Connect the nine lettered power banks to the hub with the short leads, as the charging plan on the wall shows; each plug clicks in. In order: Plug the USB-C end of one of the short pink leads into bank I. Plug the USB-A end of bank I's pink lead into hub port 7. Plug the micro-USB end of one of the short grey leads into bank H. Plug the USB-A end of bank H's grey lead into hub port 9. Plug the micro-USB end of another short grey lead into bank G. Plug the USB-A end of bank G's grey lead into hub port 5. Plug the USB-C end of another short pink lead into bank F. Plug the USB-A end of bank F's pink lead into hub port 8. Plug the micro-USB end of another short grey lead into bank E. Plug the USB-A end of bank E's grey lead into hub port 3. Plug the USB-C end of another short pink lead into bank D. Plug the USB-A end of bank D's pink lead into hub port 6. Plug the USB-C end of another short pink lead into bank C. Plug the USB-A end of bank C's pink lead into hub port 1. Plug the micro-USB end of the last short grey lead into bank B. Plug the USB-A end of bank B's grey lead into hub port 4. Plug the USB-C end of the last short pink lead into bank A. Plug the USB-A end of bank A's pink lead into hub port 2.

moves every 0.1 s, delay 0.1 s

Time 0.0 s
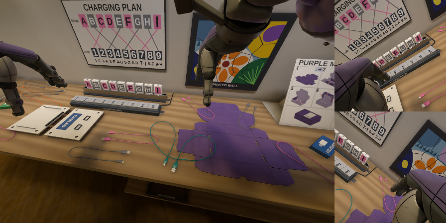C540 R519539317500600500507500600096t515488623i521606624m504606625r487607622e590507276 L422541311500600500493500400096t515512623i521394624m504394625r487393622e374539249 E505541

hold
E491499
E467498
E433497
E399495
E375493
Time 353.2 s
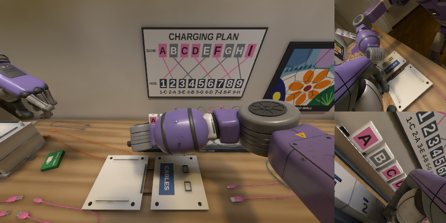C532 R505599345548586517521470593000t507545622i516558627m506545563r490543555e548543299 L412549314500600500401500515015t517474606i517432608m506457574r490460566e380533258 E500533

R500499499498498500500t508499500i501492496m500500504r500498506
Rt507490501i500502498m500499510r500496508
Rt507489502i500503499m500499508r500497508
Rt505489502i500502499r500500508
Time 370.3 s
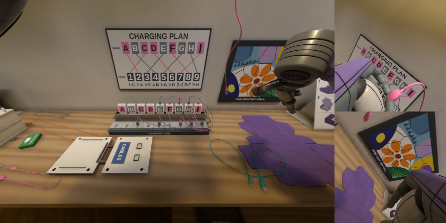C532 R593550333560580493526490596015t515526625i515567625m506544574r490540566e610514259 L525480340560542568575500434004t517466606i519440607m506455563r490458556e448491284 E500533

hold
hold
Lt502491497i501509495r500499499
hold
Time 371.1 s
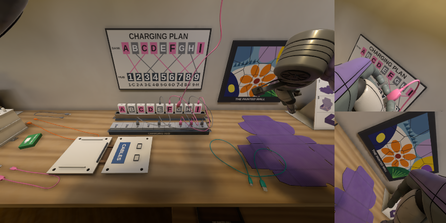C532 R593550333560580492526490596015t515526625i515567625m506544574r490540566e610514259 L525480340560542568575500434004t518466607i518440607m506455563r490457555e448491284 E500533

B501503500
B504508500
B506513500
L497500501 B508518500
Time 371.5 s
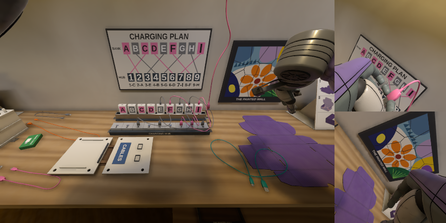C532 R593550334560580493526490596015t515526625i515567625m506544574r490540566e610514259 L525480340560542568575501434004t518466607i518440607m506455563r490457555e448491284 E500533

B510522500
B513526499
B514530499
B515533500
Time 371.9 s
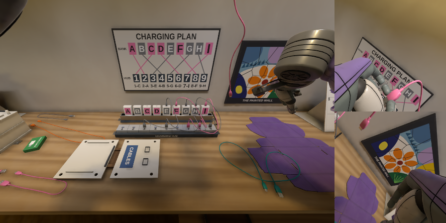C532 R593550333560580493526490596015t515526625i515567625m506544574r490540566e611514258 L525480340560542568575501434004t518466607i518440607m506455563r490457555e449491284 E500533

B517536500
B518538500
B518539499
B518539500
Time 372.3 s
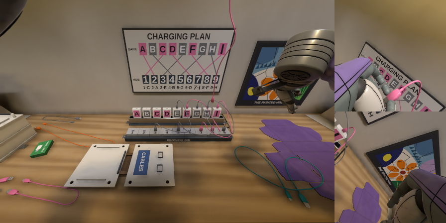C532 R593550333560580493526490596015t515526625i515567625m506544574r490540566e612514258 L525480340560542568575500434004t518466607i518440607m506455563r490457555e450491283 E500533

B518539499
B518538500
B517536500
B516535500
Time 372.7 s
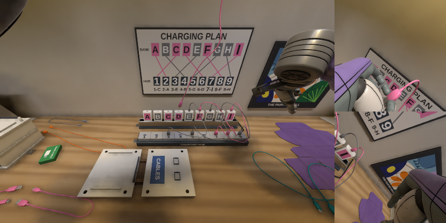C532 R593550333560580493526490596015t515526625i515567625m506544574r490540566e612514258 L525480340560542568575500434004t518466607i518440607m506455563r490457555e450491283 E500533

B515532499
B513528499
B511524500
B509520500
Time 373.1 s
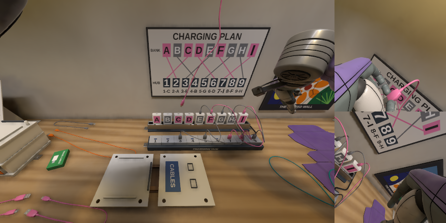C532 R593550333560580492526490596015t515526625i515567625m506544574r490540566e612514258 L525480340560542568575500434004t518466607i518440607m506455563r490457555e449491284 E500533

B507514500
B505510500
hold
hold
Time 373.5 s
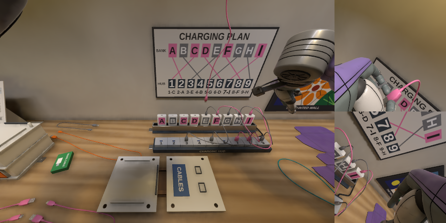C532 R593550333560580492526490596015t515526625i515567625m506544574r490540566e611514259 L525480340560542568575500434004t518466607i518440607m506455563r490457555e448491284 E500533

hold
hold
hold
hold
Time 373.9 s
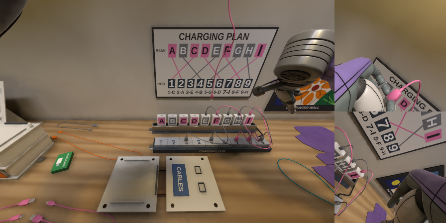C532 R593550333560580493526490596015t515526625i515567625m506544574r490540566e610514259 L525480340560542568575501434004t518466607i518440607m506455563r490457555e448491284 E500533

hold
hold
hold
Lt500491496
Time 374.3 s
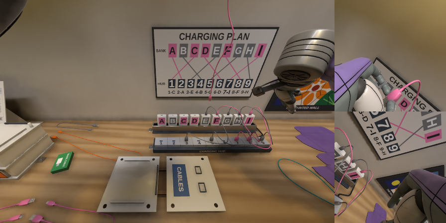C532 R593550333560580493526490596015t515526625i515567625m506544574r490540566e610514259 L525480340560542568575500434004t518466607i518440607m506455563r490457555e448491284 E500533

hold
hold
hold
hold
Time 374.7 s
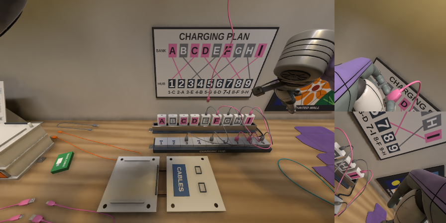C532 R593550333560580493526490596015t515526625i515567625m506544574r490540566e610514259 L525480340560542568575500434004t518466607i518440607m506455563r490457555e448491284 E500533

hold
hold
hold
hold
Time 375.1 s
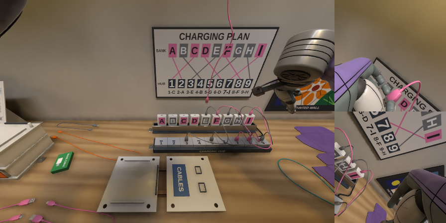C532 R593550333560580493526490596015t515526625i515567625m506544574r490540566e610514259 L525480340560542568575500434004t518466607i518440607m506455563r490457555e448491284 E500533

hold
hold
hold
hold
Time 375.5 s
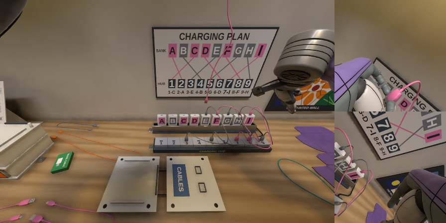C532 R593550333560580493526490596015t515526625i515567625m506544574r490540566e610514259 L525480340560542568575500434004t518466607i518440607m506455563r490457555e448491284 E500533

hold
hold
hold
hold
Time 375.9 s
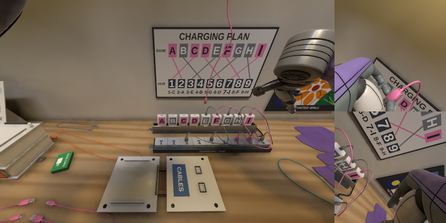C532 R593550333560580493526490596015t515526625i515567625m506544574r490540566e610514259 L525480340560542568575500434004t518466607i518440607m506455563r490457555e448491284 E500533

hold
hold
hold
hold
